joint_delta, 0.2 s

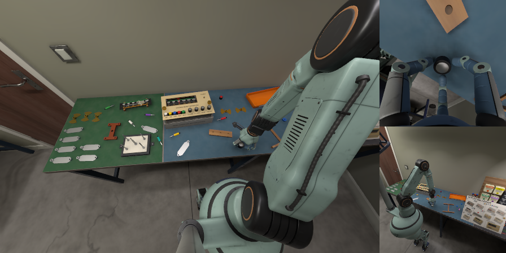R joints 22 30 139 12 8 44, 287 -122 24, -2 1 -100, 20 -98 -1, 44, tips 0 -31 146, 26 15 146, -25 14 146. Torso joints 318. Base. Head -5 60. Camera 35 204 713, 50 -4 -87, -9 -100 0

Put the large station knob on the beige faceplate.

R500511499517489484505t500498500i503501501m497501501 E499499
